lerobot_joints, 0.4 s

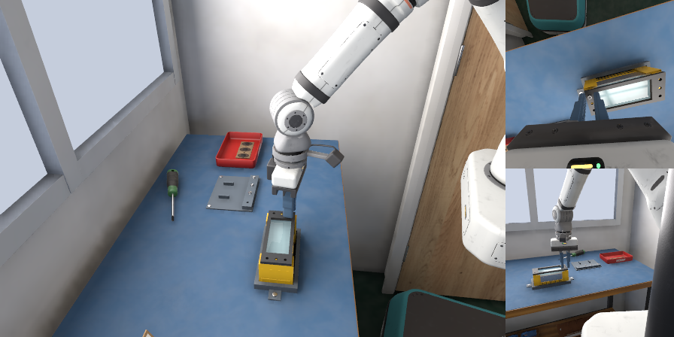R joints -32 36 103 0 41 -155, 517 281 884, -1 -1 -100, -12 99 -1, 14. Torso joints 493. Camera 318 852 1371, 38 -76 -54, -90 -43 -3
{"j1.pos": -31.7, "j2.pos": 36.4, "j3.pos": 102.8, "j4.pos": -0.3, "j5.pos": 41.2, "j6.pos": -155.1, "grip.pos": 13, "t1.pos": 493.4}

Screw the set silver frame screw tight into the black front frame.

{"j1.pos": -31.7, "j2.pos": 36.5, "j3.pos": 102.7, "j4.pos": -0.3, "j5.pos": 41.4, "j6.pos": -97.3, "grip.pos": 0, "t1.pos": 493.4}
